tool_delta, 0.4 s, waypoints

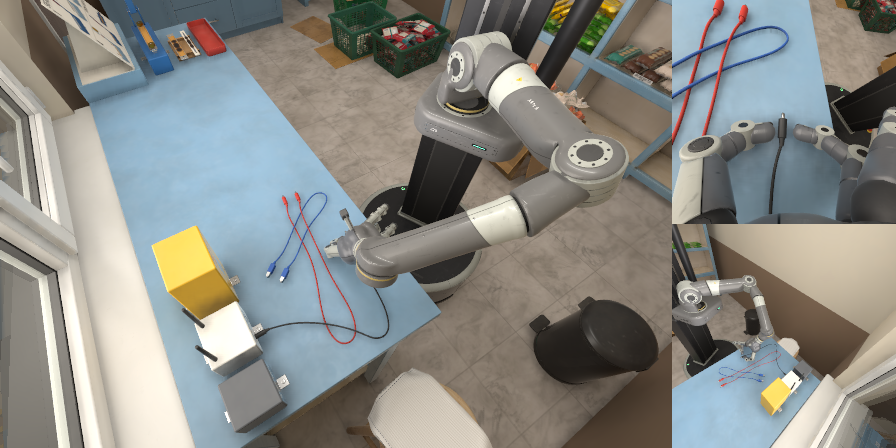R 35 794 481, -18 73 66, 89 -17 42, 21, tips 0 -23 157, 30 125 157, 0 22 160, -30 124 157. Camera 1561, 0 84 55, 100 0 0

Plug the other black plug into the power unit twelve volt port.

R499499502500500499490t500506500m500495500r500500500
